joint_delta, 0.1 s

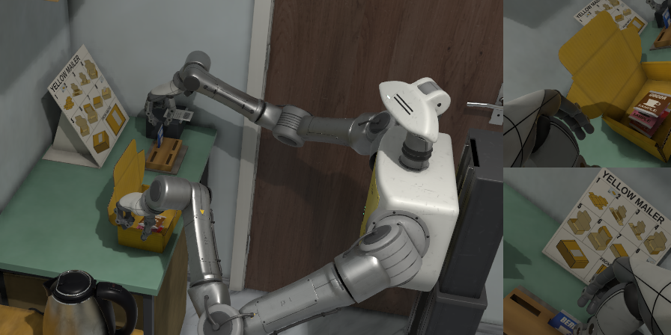R joints 45 44 -6 71 42 -78 4, 777 -507 114, -1 0 -100, 100 1 -1, 21, tips 15 32 135, 26 70 136, 7 69 135, -11 43 71. L joints 51 25 -40 105 33 -83 35, 697 27 127, 8 -4 -100, -88 46 -9, 44, tips 14 -21 134, 25 -81 136, 7 -81 135, -11 -43 72. Torso joints 617. Base. Camera 273 1370 1347, 9 -81 -58, -98 -16 8

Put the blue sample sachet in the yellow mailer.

R487492498494495520496501t500500500i500499500m500500500r500500499 L500500500500500500500499t500500500i500500500m500500500r500500500 B500500500
